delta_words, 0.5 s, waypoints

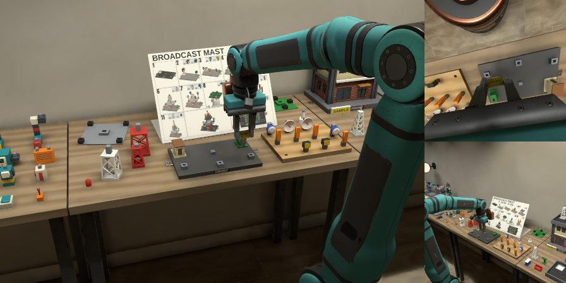R 90 593 1133, 1 100 1, -96 1 -28, 33. Camera 707, 0 48 88, 100 0 0

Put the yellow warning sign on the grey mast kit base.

R left 69 down 36 near 21 tipleft 1 close 11
